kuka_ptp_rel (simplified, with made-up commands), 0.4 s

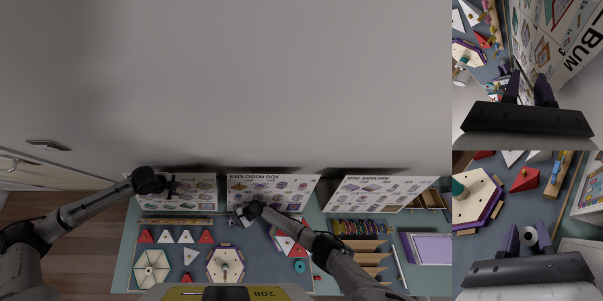R joints 7 21 -65 67 91 -52 67, 178 -31 52, -40 71 -57, 87 49 0, 32. L joints 21 56 -60 121 56 -68 -40, 319 217 280, -3 -30 -95, 100 -9 0, 28. Torso joints 701. Base. Head 0 69. Camera 216 0 994, 36 0 -93, 0 -100 0

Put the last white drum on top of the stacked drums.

R: PTP_REL {A1 0.55, A2 6.16, A3 -3.62, A4 15.01, A5 -4.68, A6 1.12, A7 11.81}
R: GRIP(0.0)
